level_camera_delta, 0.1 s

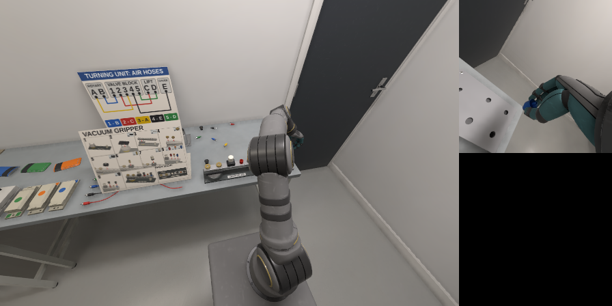R 298 509 533, 0 100 0, 99 0 10, 12, tips 13 27 104, 18 53 105, 3 51 105. Base. Camera 1518, 0 72 69, 100 0 0

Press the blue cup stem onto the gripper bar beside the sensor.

R439488496500513500488t502514495i499490497m501496499 B500500500
